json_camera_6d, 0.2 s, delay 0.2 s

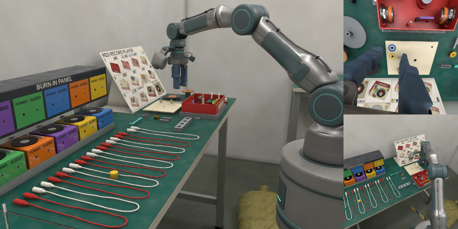R 26 -133 1428, 0 96 27, -58 22 -78, 43. Base. Camera 382, -1 -96 -29
{"arm": {"position": [0.026, -0.133, 1.428], "rotation": [0.813, 0.155, -0.561, -0.582, 0.215, -0.784], "gripper": 0.043}, "base": [0.000, 0.000, 0.000]}

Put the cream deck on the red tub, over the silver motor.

{"arm": {"position": [-0.006, -0.100, 1.442], "rotation": [0.939, 0.080, -0.335, -0.344, 0.247, -0.906], "gripper": 0.043}, "base": [0.000, 0.000, 0.000]}
